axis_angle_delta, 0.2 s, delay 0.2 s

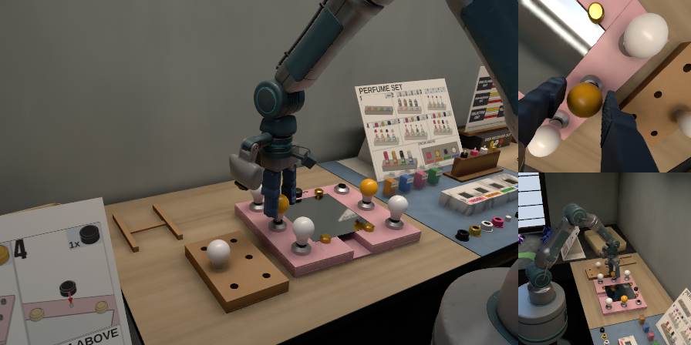R 516 197 84, 0 0 -100, -48 87 0, 54. Base. Camera -196 572 514, 83 -40 -39, -42 -91 4

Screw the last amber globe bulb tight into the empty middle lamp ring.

position: -1.2 -2.1 0.0; rotation: 0.00 0.00 1.00 57.1
base: 0.0 0.0 0.0
